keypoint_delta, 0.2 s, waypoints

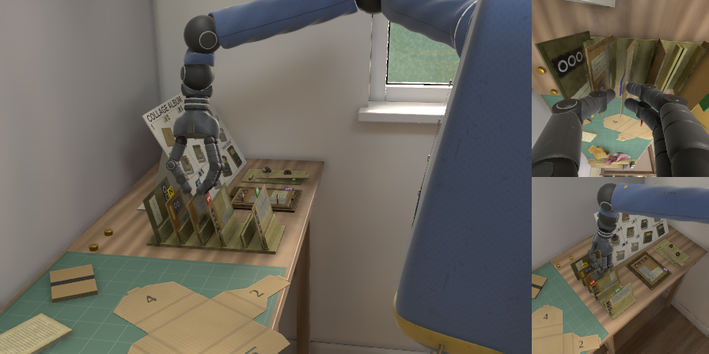R -179 526 1365, -4 94 -33, 98 -2 -19, 16, tips 0 -20 176, 15 19 178, -15 18 178. Base. Camera 654, -1 35 94, 100 2 0

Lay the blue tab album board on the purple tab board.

R503512499495499501504499499t500499500i500500500m500501500
